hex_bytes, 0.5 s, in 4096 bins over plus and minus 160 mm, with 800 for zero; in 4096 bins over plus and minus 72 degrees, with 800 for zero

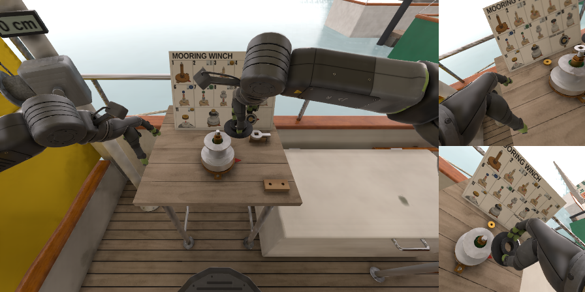R 56 298 365, 0 100 0, -1 0 100, 41, tips 15 18 125, 24 74 126, 6 75 125, -10 42 57, -22 42 51. L -207 358 330, 34 94 0, 1 0 -100, 96, tips 15 13 123, 24 -104 125, 6 -106 126, -10 -40 66, -21 -39 59. Base. Head 0 38. Camera 471, 0 74 68, 100 0 0

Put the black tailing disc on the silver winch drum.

ADF7CF8A98057FA801BBB80D80F7F38008008008007F47F680280F7FB8008008007F98007FF800800800000800800800800800800800800800800800800800800800800800800800800
